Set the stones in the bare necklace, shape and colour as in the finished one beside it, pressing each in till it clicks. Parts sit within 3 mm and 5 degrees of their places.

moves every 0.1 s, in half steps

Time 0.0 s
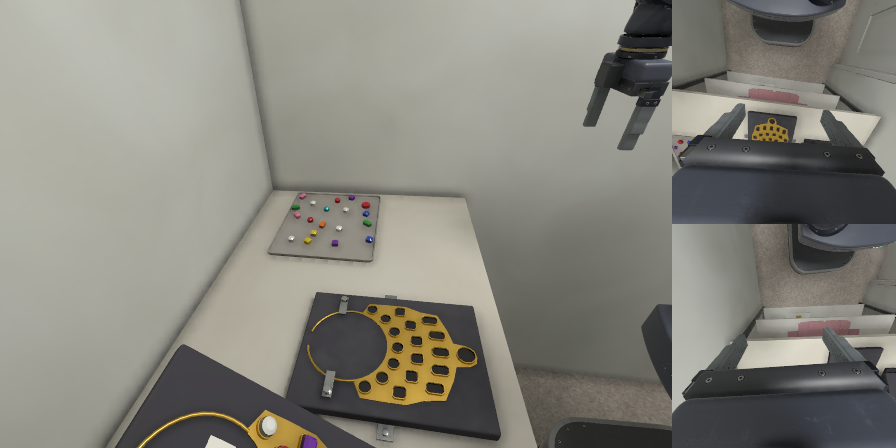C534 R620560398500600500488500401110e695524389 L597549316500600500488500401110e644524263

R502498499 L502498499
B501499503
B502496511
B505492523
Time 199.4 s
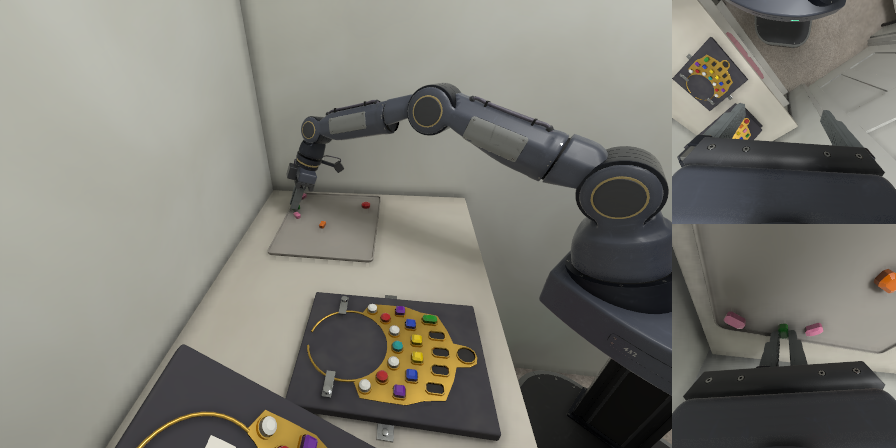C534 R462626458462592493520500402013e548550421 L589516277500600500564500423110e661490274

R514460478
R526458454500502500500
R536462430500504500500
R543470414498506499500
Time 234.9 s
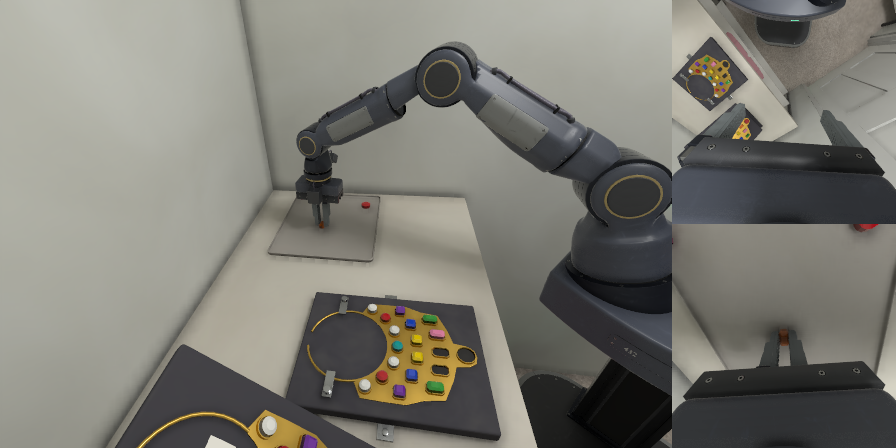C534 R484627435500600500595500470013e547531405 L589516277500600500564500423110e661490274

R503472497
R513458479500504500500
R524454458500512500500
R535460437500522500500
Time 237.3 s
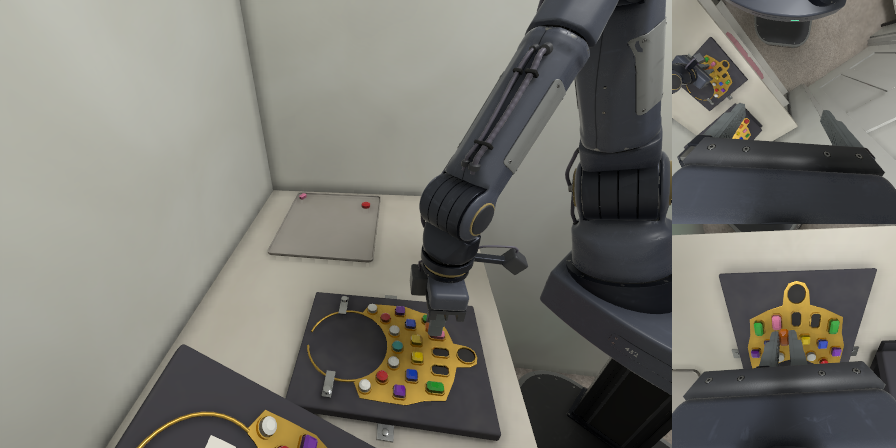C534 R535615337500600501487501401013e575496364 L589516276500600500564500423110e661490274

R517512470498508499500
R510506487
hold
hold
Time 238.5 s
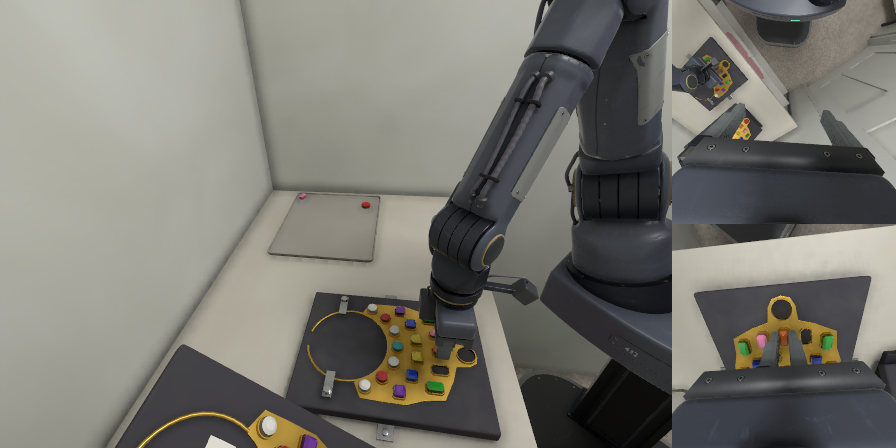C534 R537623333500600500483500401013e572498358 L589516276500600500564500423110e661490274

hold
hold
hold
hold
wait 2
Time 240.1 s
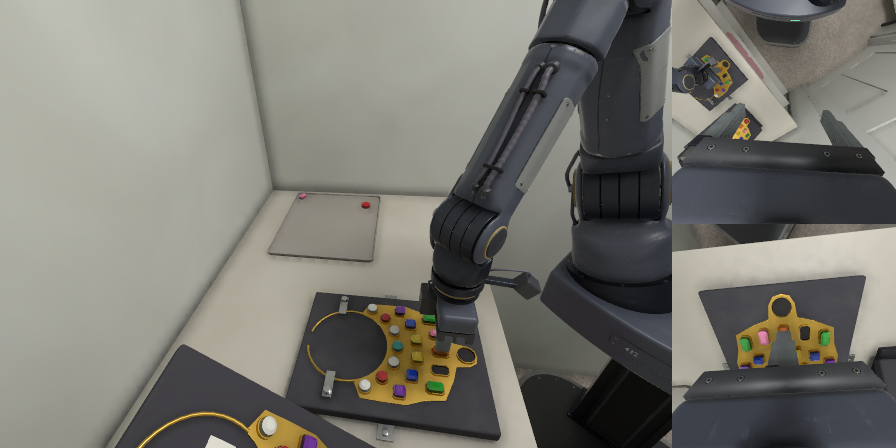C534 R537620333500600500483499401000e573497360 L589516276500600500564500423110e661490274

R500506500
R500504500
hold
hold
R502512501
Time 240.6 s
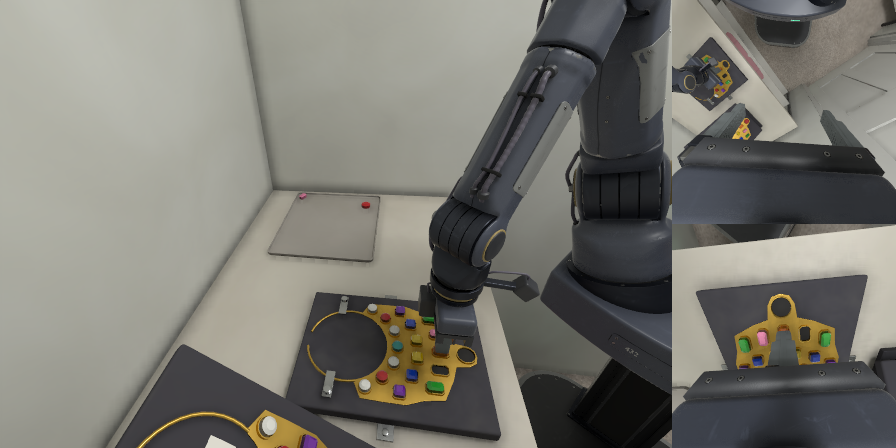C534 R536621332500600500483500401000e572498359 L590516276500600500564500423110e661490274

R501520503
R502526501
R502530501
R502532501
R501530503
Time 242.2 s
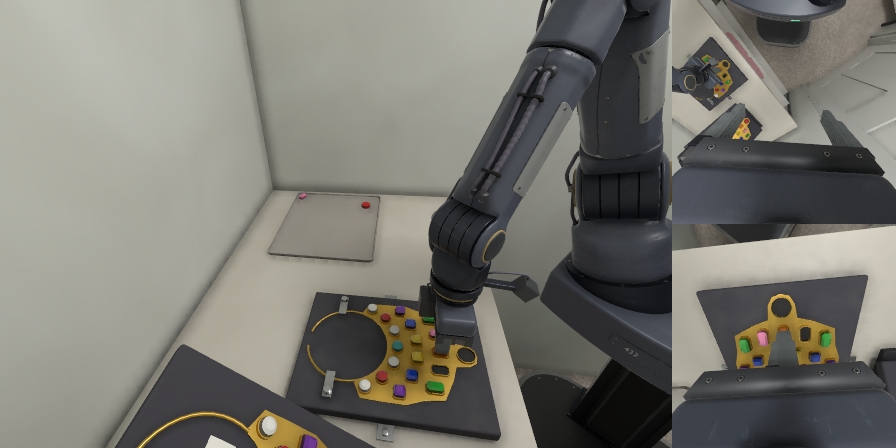C534 R537621333500600500483500401000e573498359 L589516276500600500564500423110e661490274

hold
hold
hold
hold
hold
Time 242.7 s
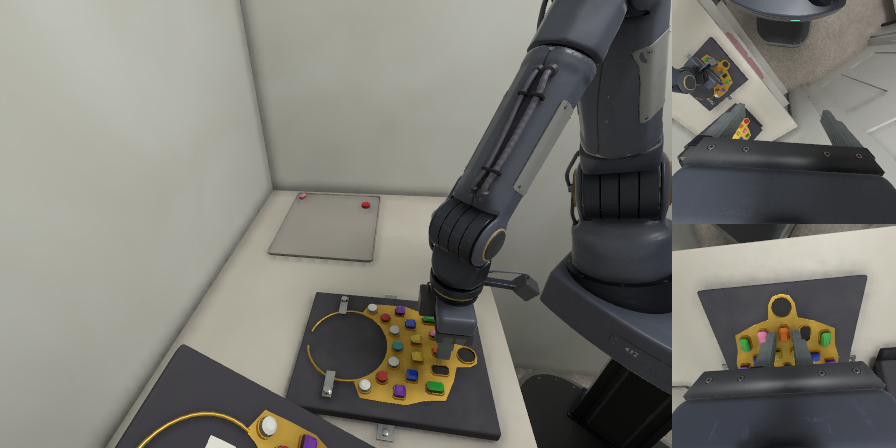C534 R537621333500600500483500401023e573498359 L589516276500600500564500423110e661490274

R502504501
R502508501
R502510501
R502508501
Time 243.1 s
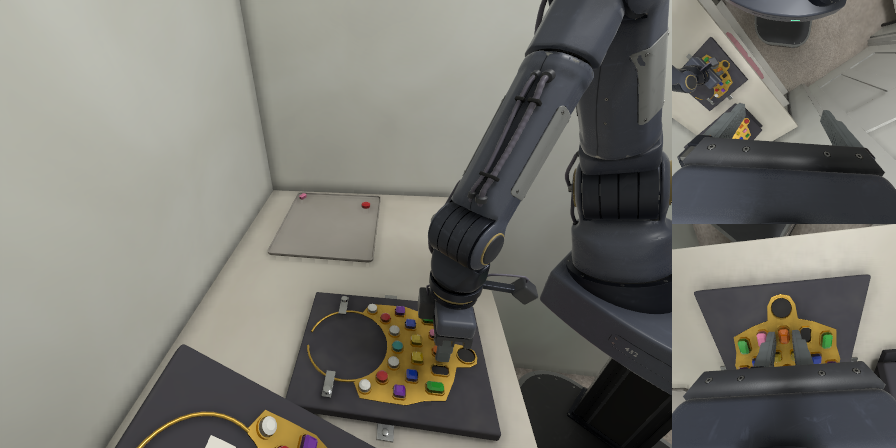C534 R536622333500600500483500401023e572498358 L589516276500600500564500423110e661490274

hold
hold
R502498501500500500477
hold
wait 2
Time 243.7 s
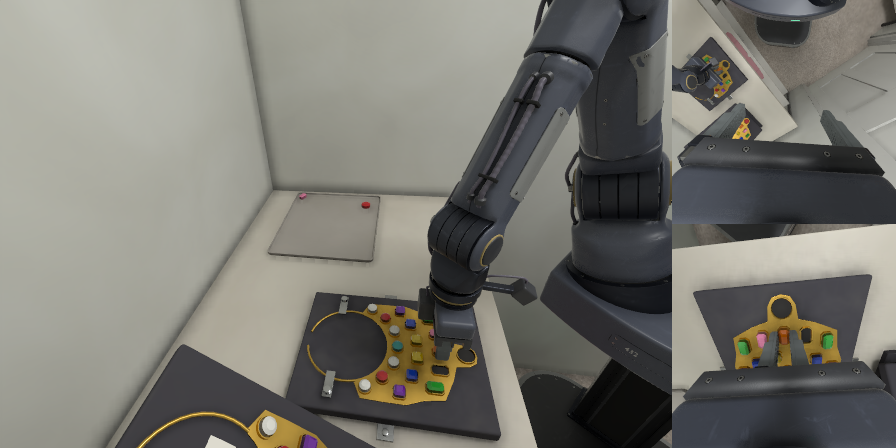C534 R536623333500600500483500401013e571498358 L589516276500600500564500423110e661490274

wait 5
R502498501
R502496501
hold
hold
hold
hold
R502498501
R502500501500500500510
hold
L502500501
hold
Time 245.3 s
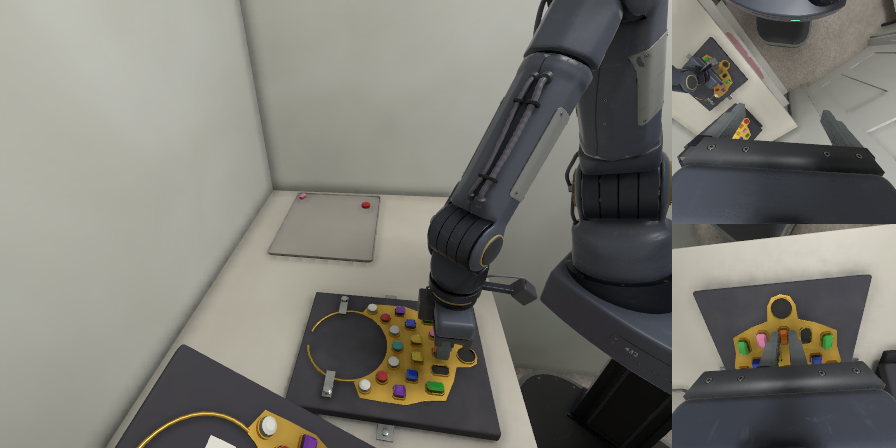C534 R536623333500600500483500401013e571498358 L589516276500600500564500423110e661490274

hold
hold
hold
hold
R502486501
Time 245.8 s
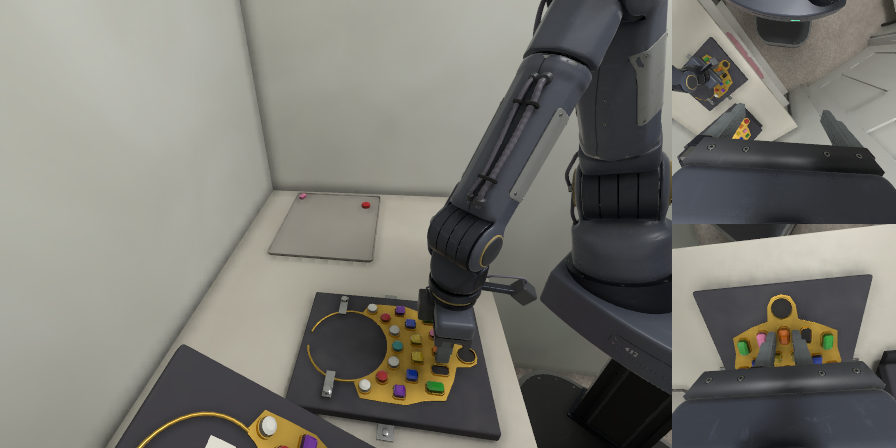C534 R537623333501600500483500401023e571499358 L589516276500600500564500423110e661490274

R500474504
R497468527
R491468557
R489476584
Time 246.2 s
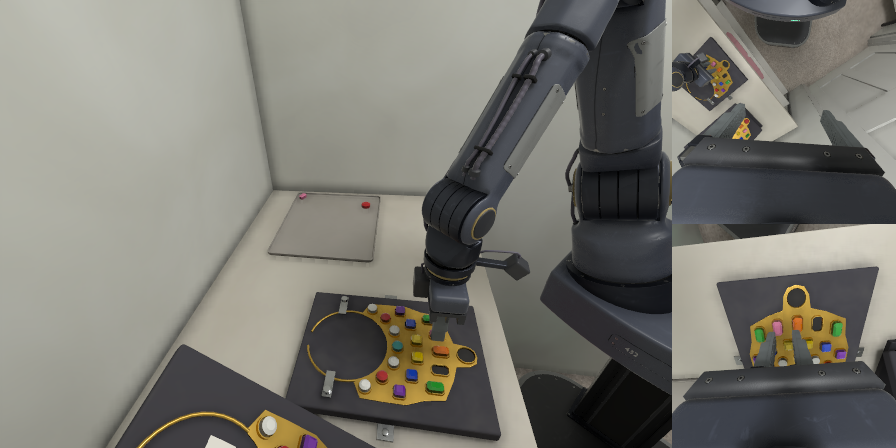C534 R535616341500600500483500401023e575496365 L589516276500600500564500423110e661490274

R485482602500500500515
R486488607500502500500
R483492608
R483494608
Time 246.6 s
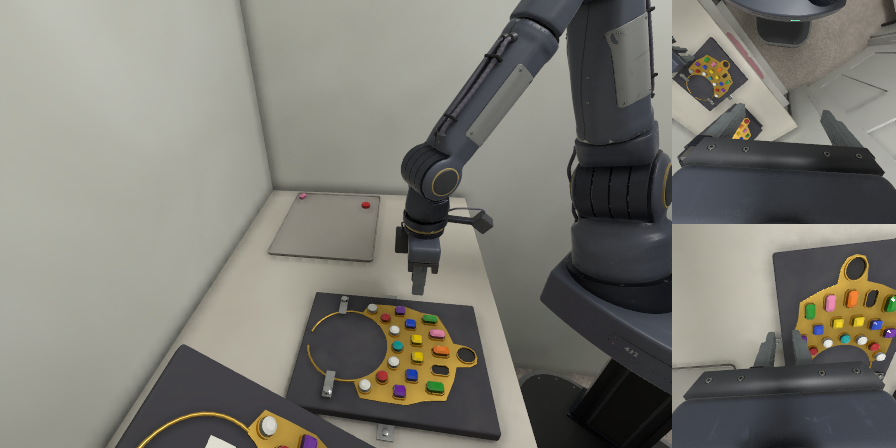C534 R531614364500600499483500402031e578494377 L589516276500600500564500423110e661490274

R482496612
R483498608
R485498609
R484498606502502501500
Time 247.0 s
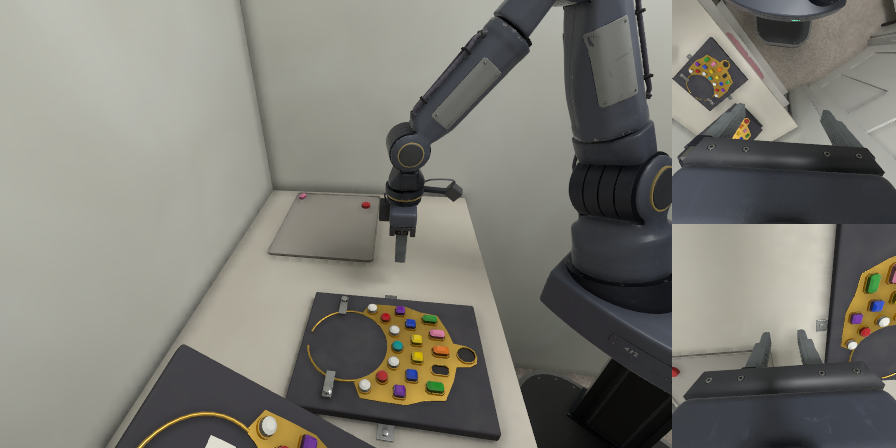C534 R527614388500600499482500402038e578495384 L589516277500600500564500423110e661490274

R483500608
R484502610
R484502610
R482504610
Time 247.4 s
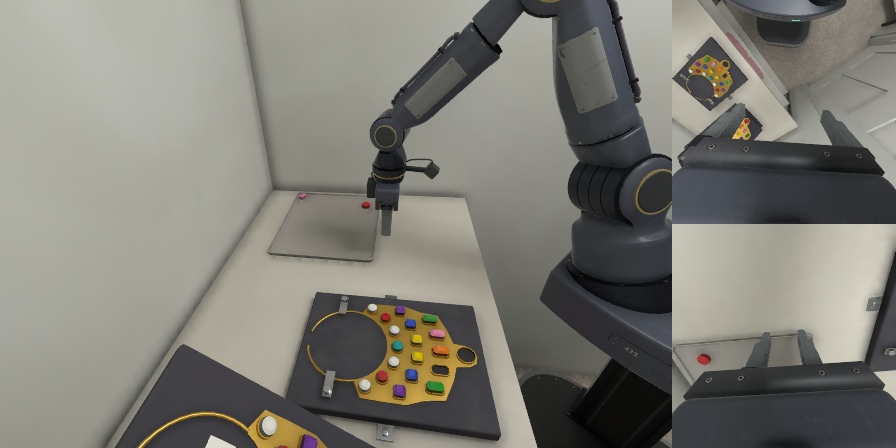C534 R523615411500600500482500402038e573498388 L589516277500600500564500423110e661490274

R483506608
R484506610500502500500
R485506609
R485508609
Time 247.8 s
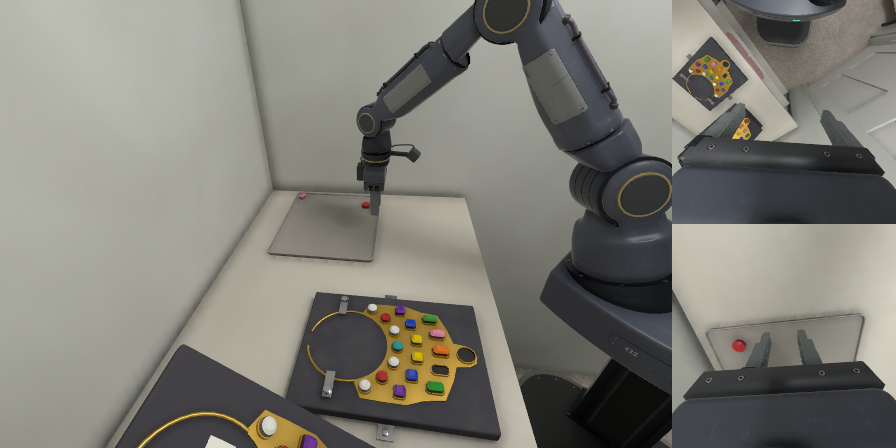C534 R519616435501600499481500402038e564506395 L589516277500600500564500423110e661490274

R485512604
R486514596
R489514578
R493512553501502503500
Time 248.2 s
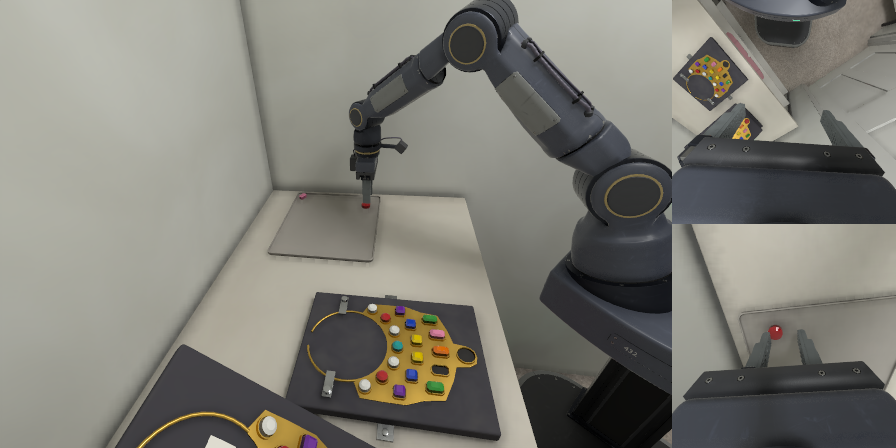C534 R516620454501600499481500402038e557516404 L589516277500600500564500423110e661490274

R495510533
R498504516
R502500505
hold
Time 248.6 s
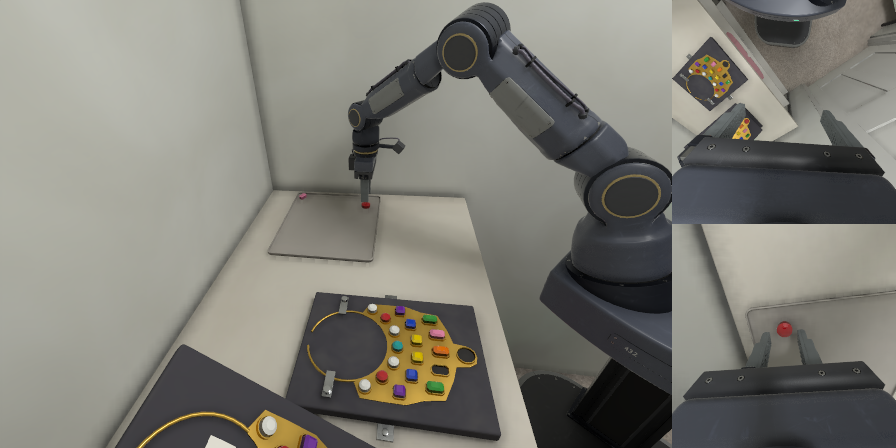C534 R515621457500600500480500402038e556519406 L589516277500600500564500423110e661490274

hold
hold
hold
R501510498
R501522498
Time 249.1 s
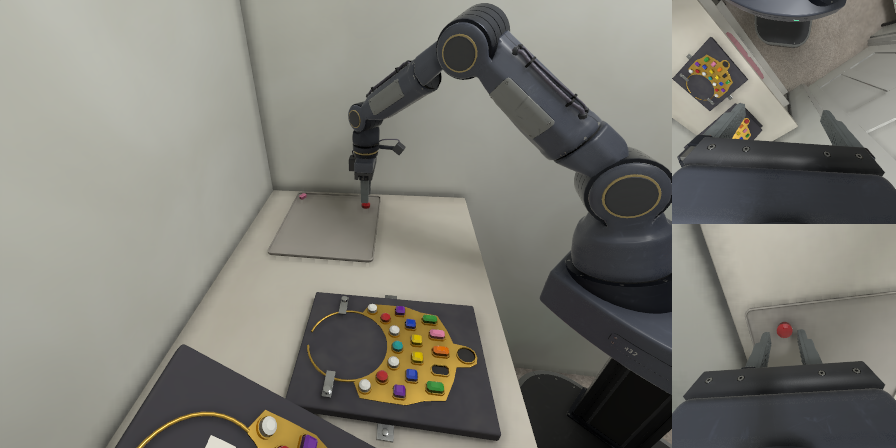C534 R515623457500600500480500402038e556519406 L589516277500600500564500423110e661490274

R503526499
R503520499
R503514499
R502508501
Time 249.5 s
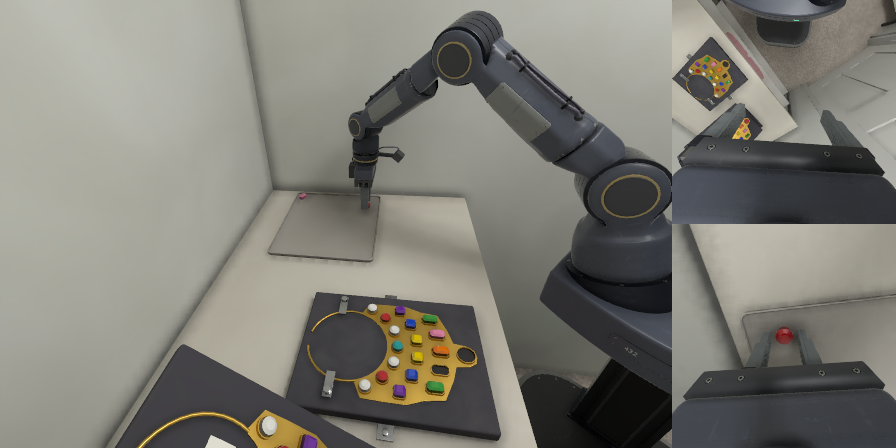C534 R515627457500600500480500402038e554522407 L589516277500600500564500423110e661490274

hold
hold
R503498499500498500462
hold
R503498499500500500500
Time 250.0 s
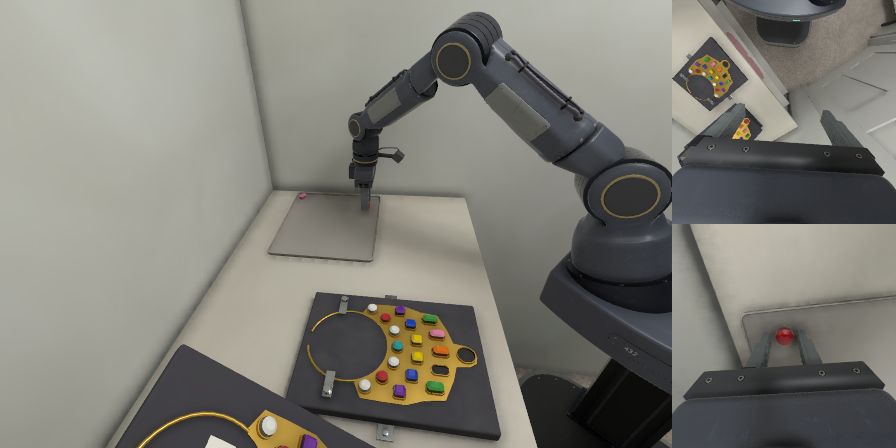C534 R515627457500600500481500402038e554522407 L589516277500600500564500423110e661490274

hold
hold
hold
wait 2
R503484499
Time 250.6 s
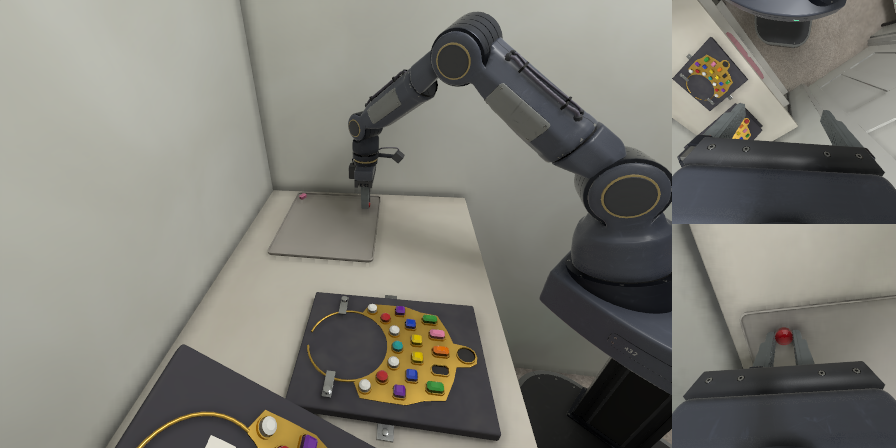C534 R515627457500600500480500402024e554522407 L589516277500600500564500423110e661490274

R502472494
R507462477
R514458456
R521460429
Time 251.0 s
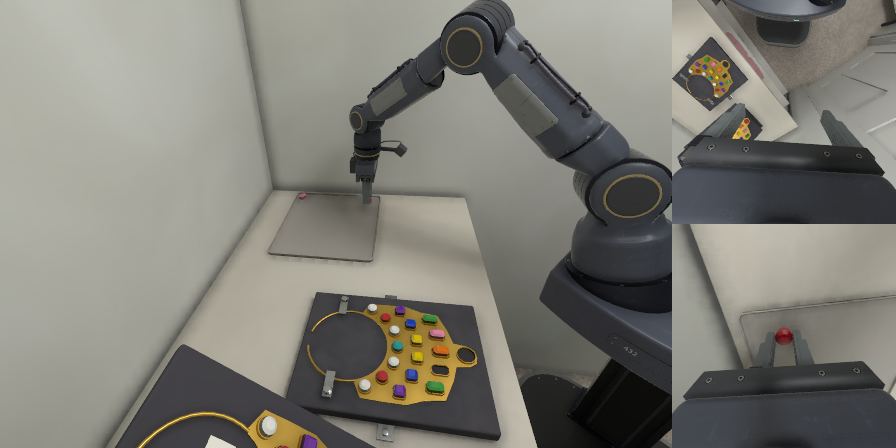C534 R516620453500600500480500402024e558516404 L589516277500600500564500423110e661490274

R525468409
R526476400
R527482399
R527486399498498499500
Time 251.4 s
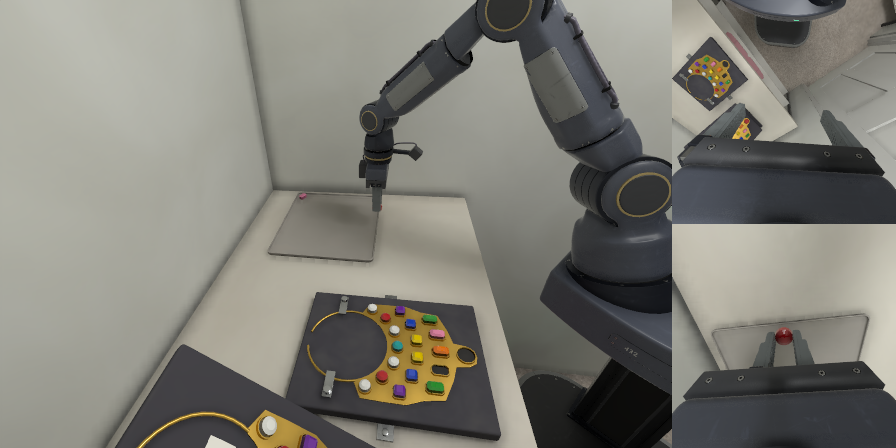C534 R521615432500600500480500402024e567504395 L589516276500600500564500423110e661490274

R527486399
R528488397
R527490399
R526492400500498500500
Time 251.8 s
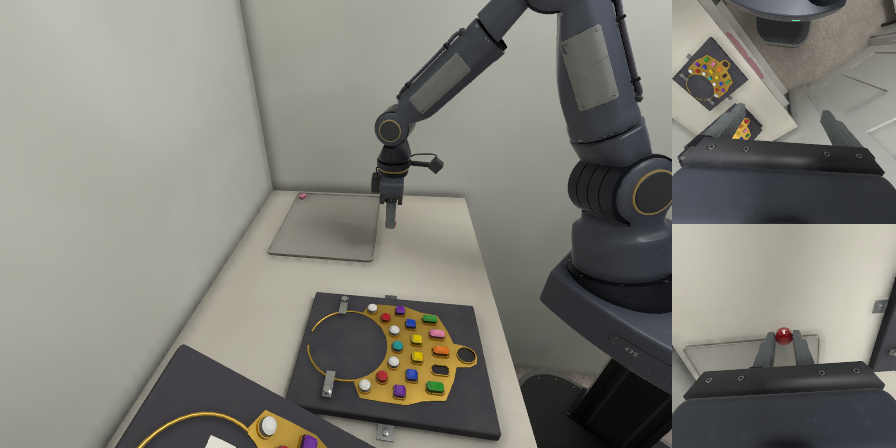C534 R527613410500600500481500402024e576497390 L589516276500600500564500423110e660490274

R526494400
R527494399
R528494397
R527496399
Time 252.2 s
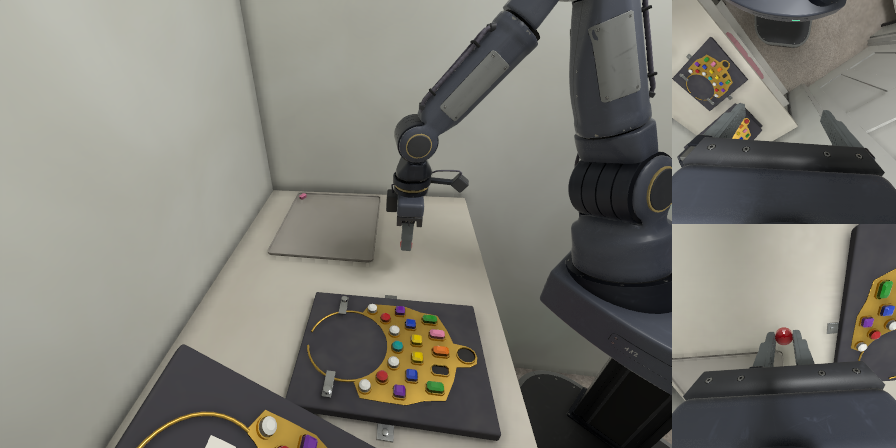C534 R532612388500600500482500402024e583493388 L589516277500600500564500423110e660490274

R528498397
R528500401
R528500397
R527502399500498500500
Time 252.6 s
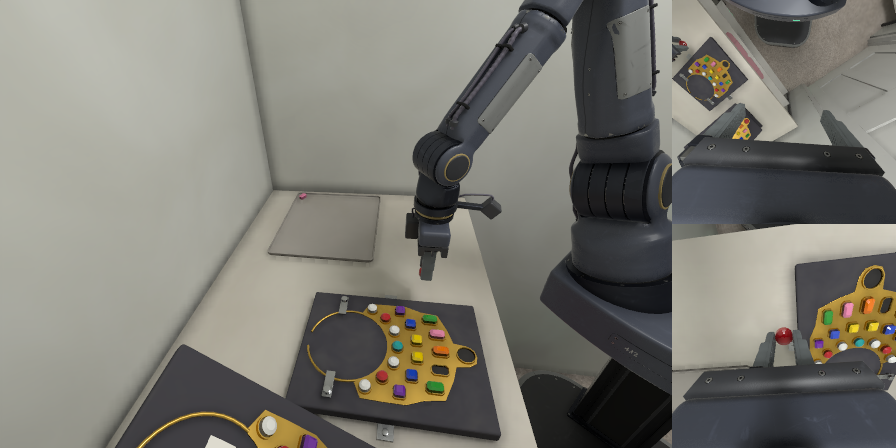C534 R538612365500600500482500402024e583493384 L589516276500600500564500423110e660490274

R527504399
R527506399
R526508400
R524510410
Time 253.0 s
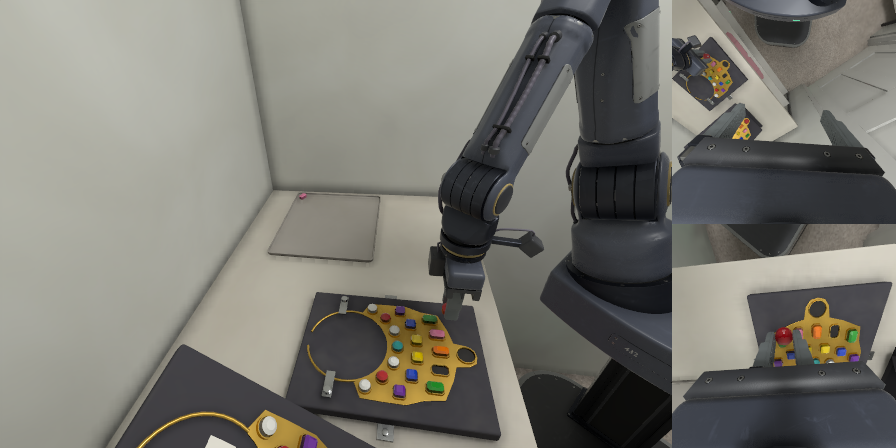C534 R543614343500600501483501401024e580493374 L589516276500600500564500423110e661490274

R519512428e489506443
R514514450
R509512467
hold
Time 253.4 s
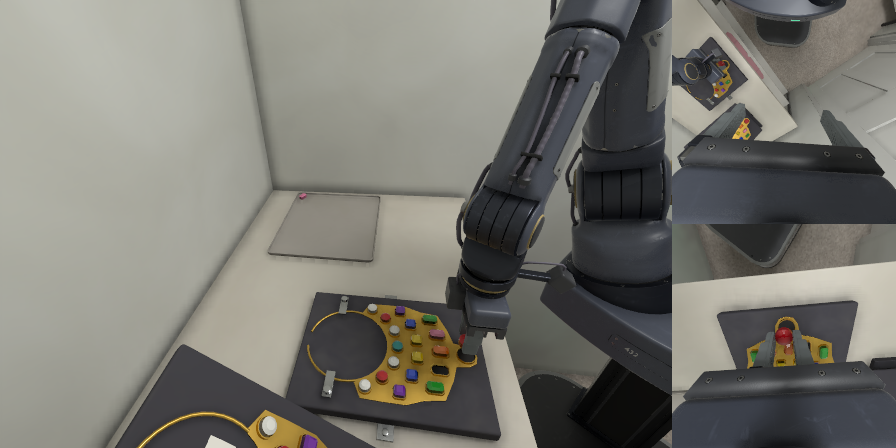C534 R546617331500600500483500401024e577494365 L589516276500600500564500423110e661490274

R503500497
hold
hold
R502510501
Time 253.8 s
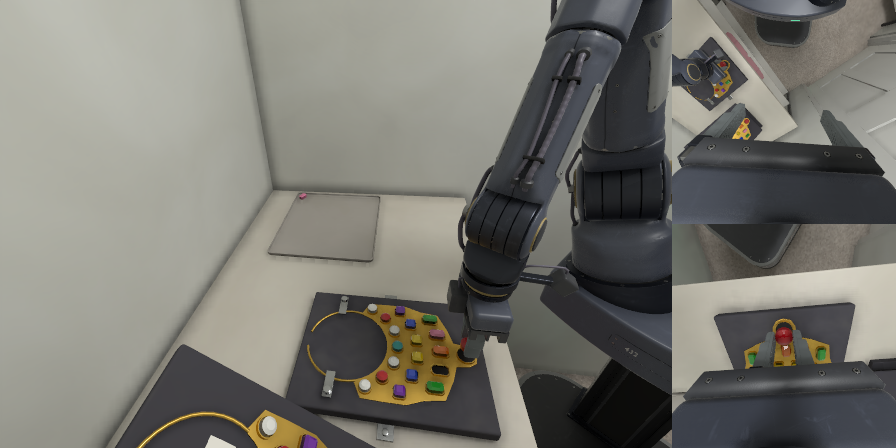C534 R546617331500600500483500401024e577495364 L589516276500600500564500423110e661490274

R501522503
R502522501
R502516501
R502510501
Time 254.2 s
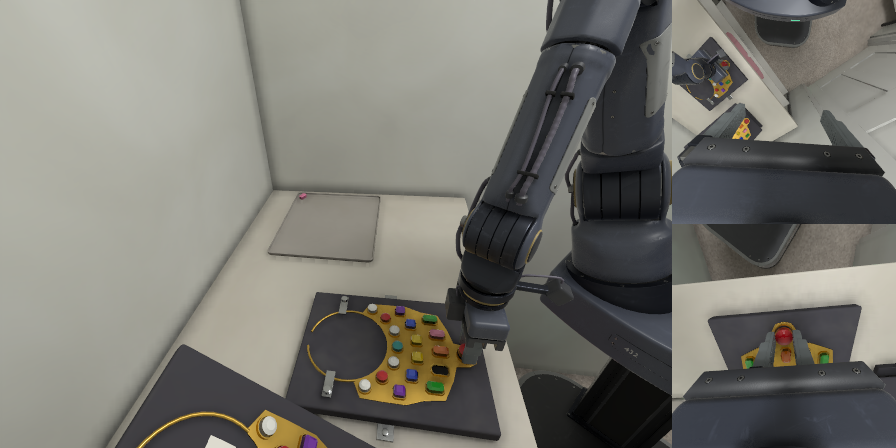C534 R546622331500600500483500401024e575496361 L589516276500600500564500423110e661490274

R502506501500500500510
hold
R502500501
hold
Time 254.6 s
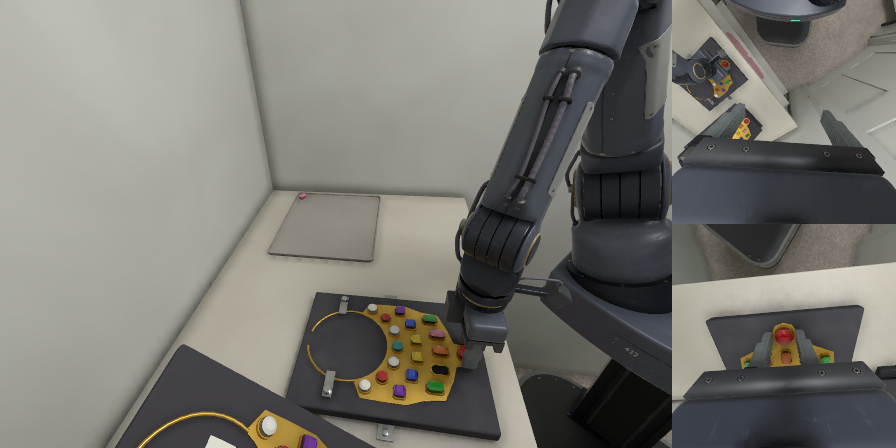C534 R546623331500600500483500401034e574497360 L589516276500600500564500423110e661490274

hold
hold
R502488501
R502478501500500500466
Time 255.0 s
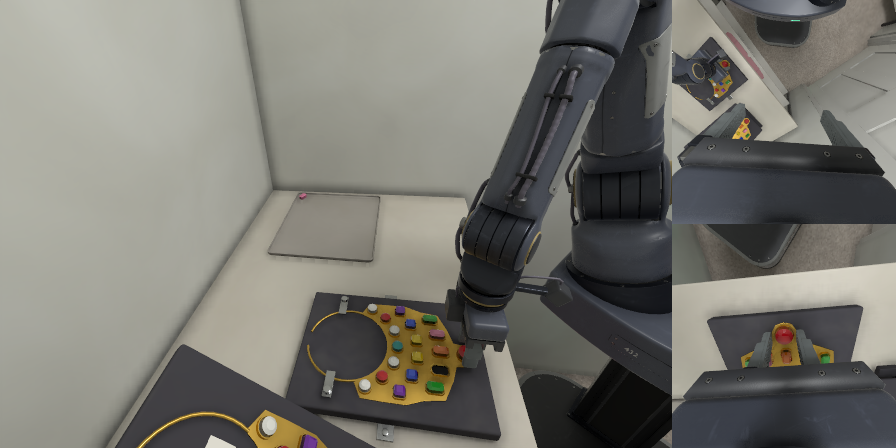C534 R546621331500600500483500401034e574496361 L589516276500600500564500423110e661490274

R502482501
hold
hold
hold
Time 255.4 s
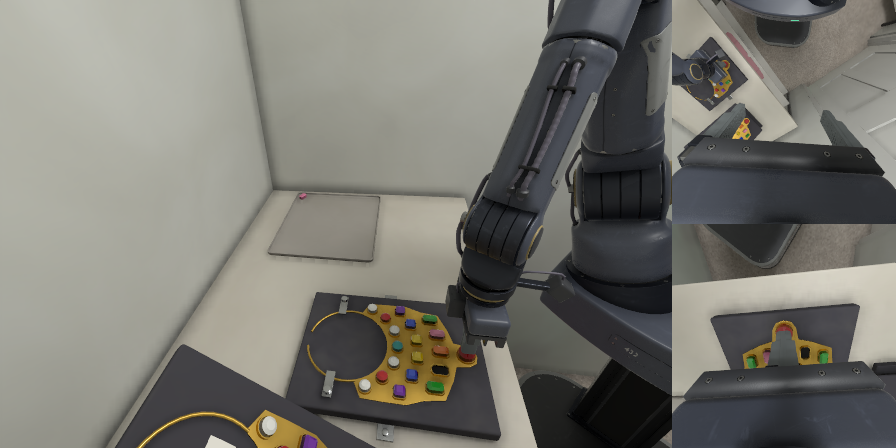C534 R546620331500600500483500401000e576496362 L589516276500600500564500423110e661490274

hold
hold
R502504501
R502508501
R502506501
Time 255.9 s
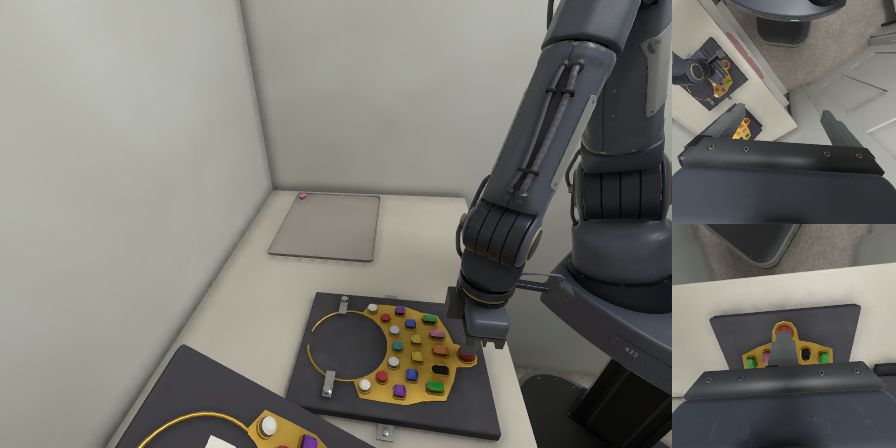C534 R546621331500600500483500401000e575496362 L589516276500600500564500423110e661490274

R502504501
hold
hold
R502512501
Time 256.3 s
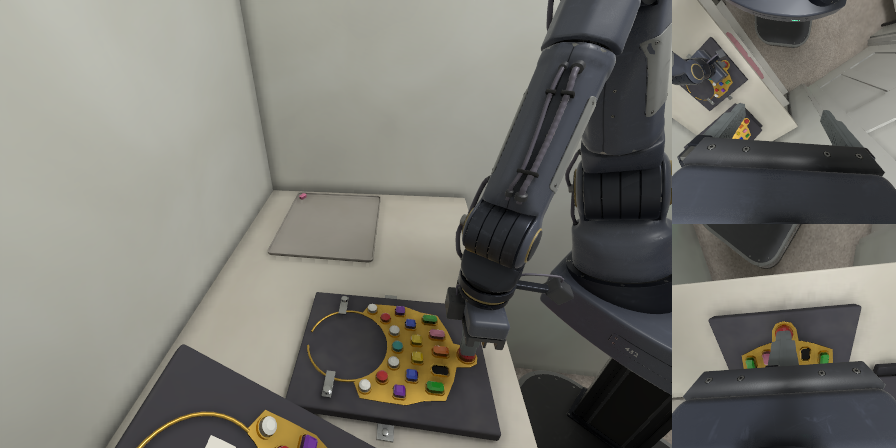C534 R546621331500600500483500401000e575496361 L590516276500600500564500423110e661490274

R502520501
R502526501
R502530501
R502532501
R502530501
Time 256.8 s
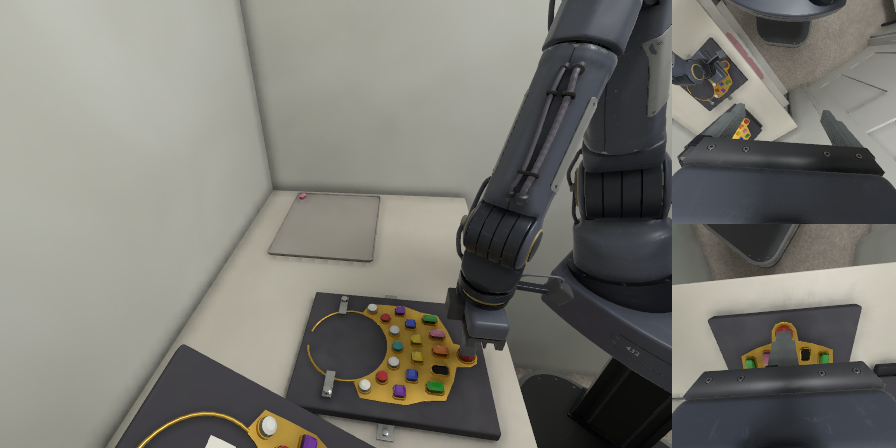C534 R546621331500600500483500401000e574496361 L590516277500600500564500423110e661490274

R502518501
R502504501
R502502501
hold
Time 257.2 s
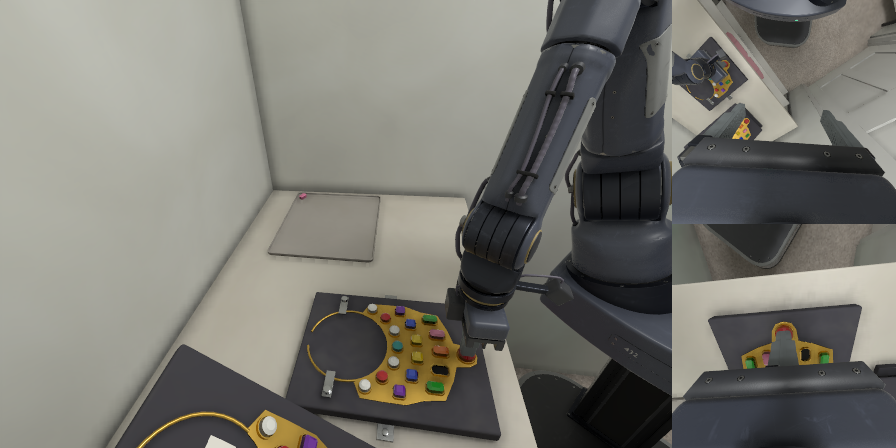C534 R546621331500600500483500401000e575496361 L589516276500600500564500423110e660490274

R502502501
hold
hold
R502498501
R502494501500498500535
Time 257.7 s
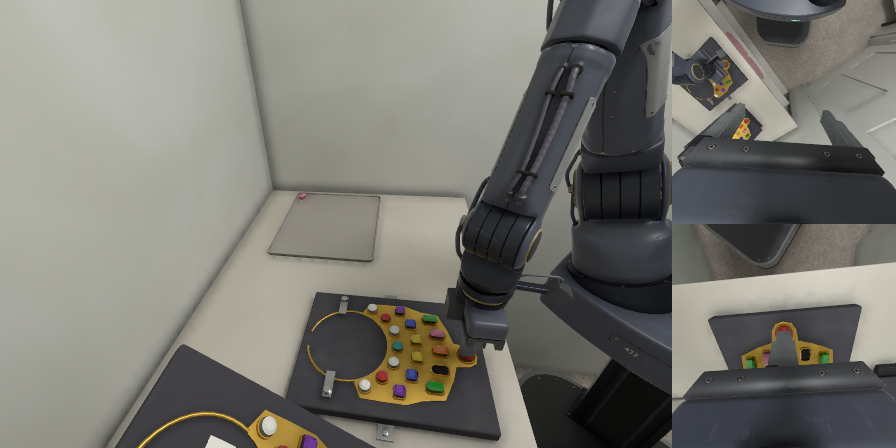C534 R546621331500600500483500401000e575496361 L589516276500600500564500423110e660490274

hold
R502496501499500502500
hold
hold
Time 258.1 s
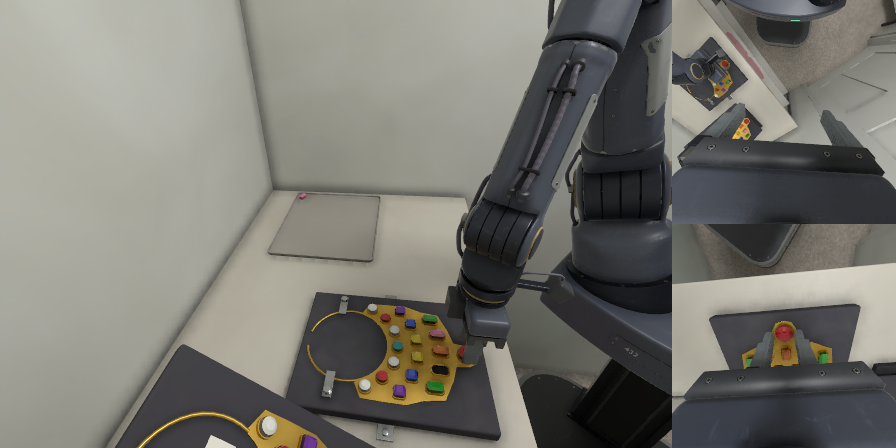C534 R546620331500600500484500401035e576496362 L589516276500600500564500423110e661490274

R502500501
hold
R502504501
R502510501
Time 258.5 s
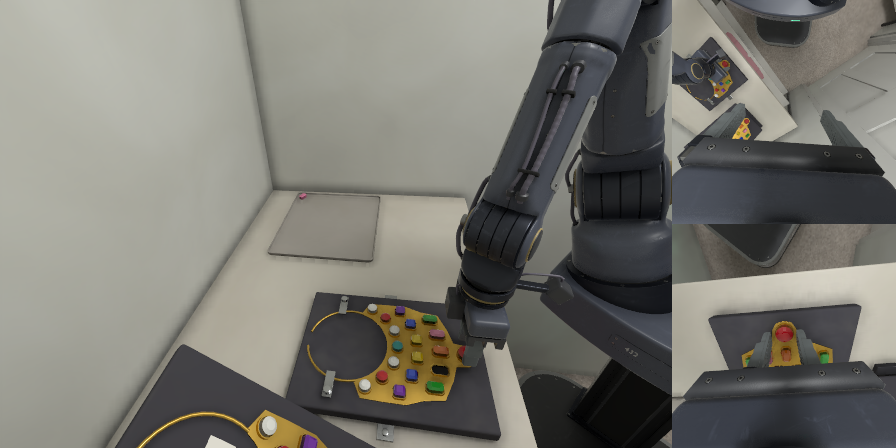C534 R546621331500600500484500401035e575496362 L589516276500600500564500423110e661490274

R502510501
R502506501
R502502501
hold
hold
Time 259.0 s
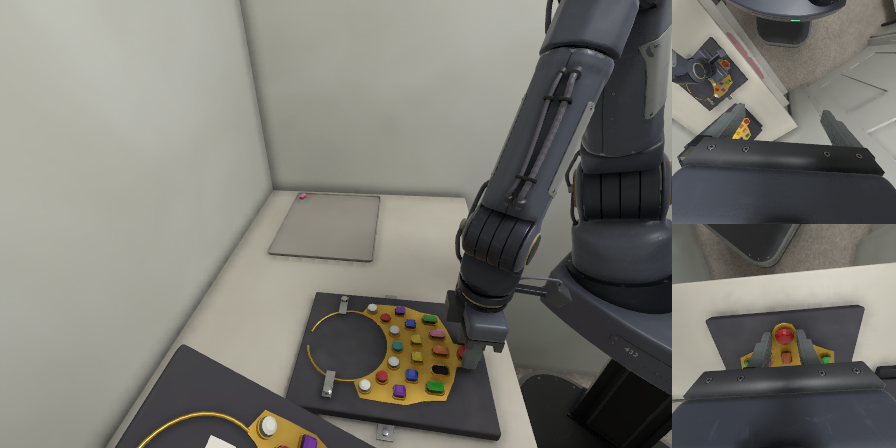C534 R546623331500600500484500401035e574497360 L589516276500600500564500423110e661490274

R502500501500500500465
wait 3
R502498501
hold
hold
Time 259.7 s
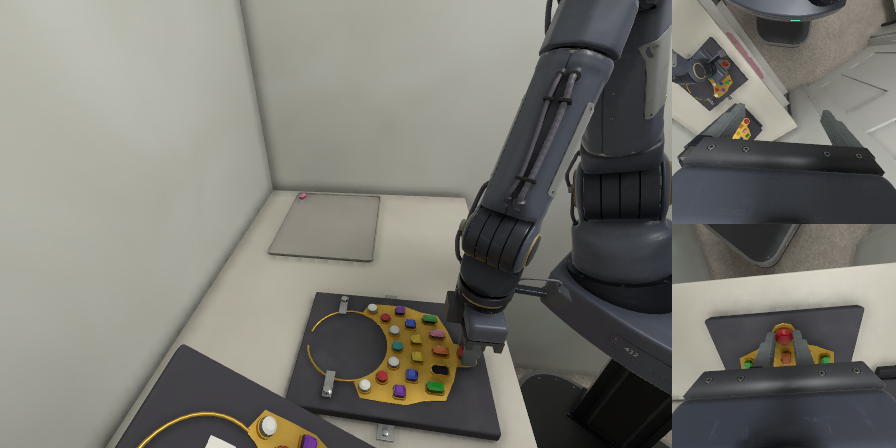C534 R546623331500600500484500401024e574497360 L589516276500600500564500423110e661490274

hold
hold
hold
R502496501
hold
R502494501
hold
hold
R502498501
R502500501500500500510
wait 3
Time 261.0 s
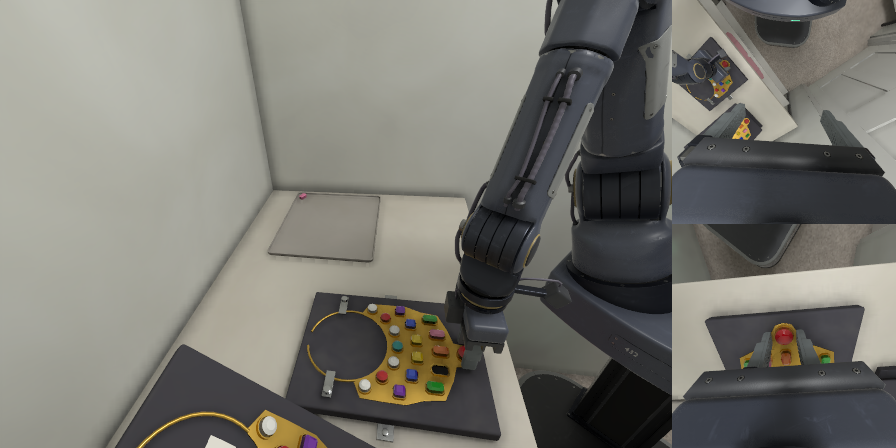C534 R546623331500600500484500401034e574497360 L589516276500600500564500423110e661490274

hold
hold
R502486501
R500474504
R489468526
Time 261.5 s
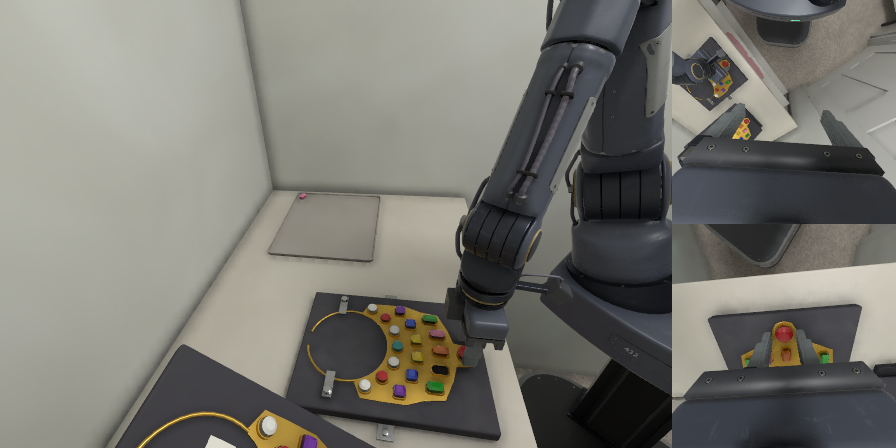C534 R546620331500600500484500401034e575496362 L589516276500600500564500423110e661490274

R474472552501502503500
R459478576501506507500
R452484588502508510500
R449488596502510512500
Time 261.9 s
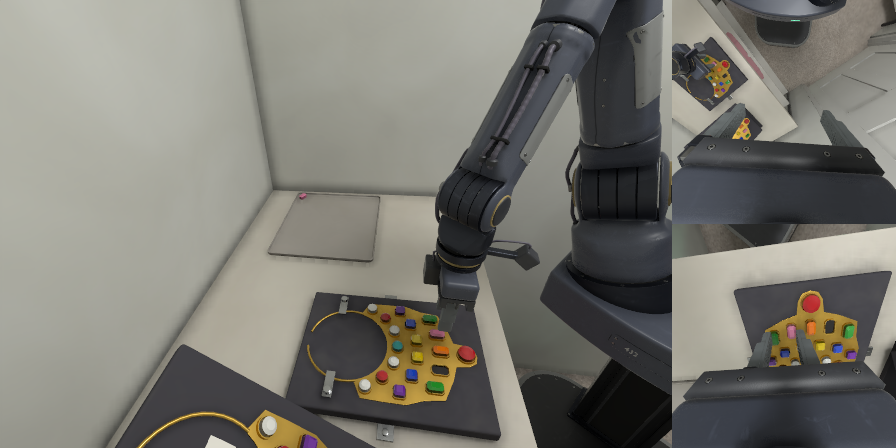C534 R538616346496600501480500402034e578494372 L589516276500600500564500423110e661490274

R447490597504510512500
R447492597504508512500
R447494595504508512500
R447496597504510512500
